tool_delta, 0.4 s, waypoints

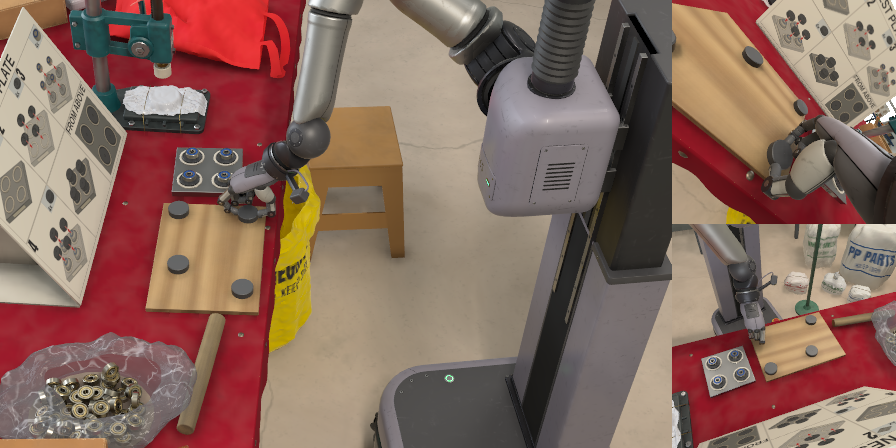R -92 1312 1368, 0 100 0, -99 0 10, 18, tips 14 18 90, 14 60 91, 5 37 55, -9 34 50. Base. Camera 1322, 3 70 72, 100 -4 0

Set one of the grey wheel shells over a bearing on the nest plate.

R494506468500500500485t500506498i500493498m500500498r500500499
